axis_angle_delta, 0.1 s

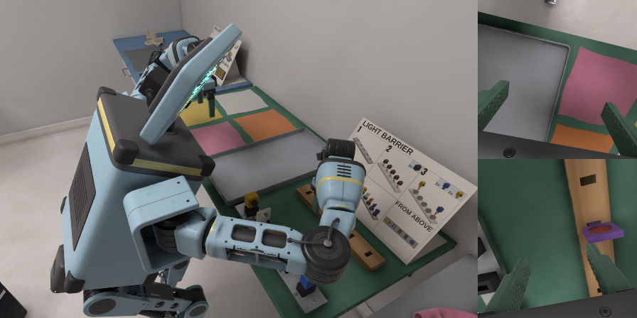R 537 -264 130, -1 -1 -100, 100 -1 -1, 66. L 346 236 284, 1 0 -100, 1 100 0, 110. Base. Camera 4 -721 830, 35 70 -62, 89 -45 0

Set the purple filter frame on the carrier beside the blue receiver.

right position: 3.5 -0.1 -0.7; rotation: -0.99 -0.16 0.03 0.7
base: 0.0 0.0 0.0
